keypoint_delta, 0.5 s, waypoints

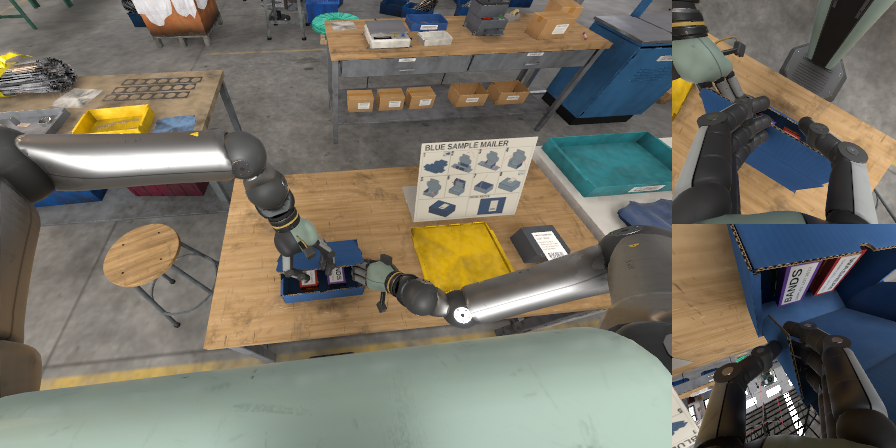R 72 667 309, -47 62 63, -88 -34 -33, 3, tips 0 -12 144, 23 8 147, 0 9 146, -23 9 147. L -51 547 234, 33 89 -32, -84 12 -53, 31, tips 0 26 145, 23 -25 147, 0 -22 146, -23 -26 147. Base. Head -6 56. Camera 1586, 0 83 56, 100 0 0

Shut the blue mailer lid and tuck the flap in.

R519461466537516513463493480t500478500i500521500m500521500r500521499 L500501501492501497505500506t500499500i500499500m500492502r500501500 B500500500 E500500
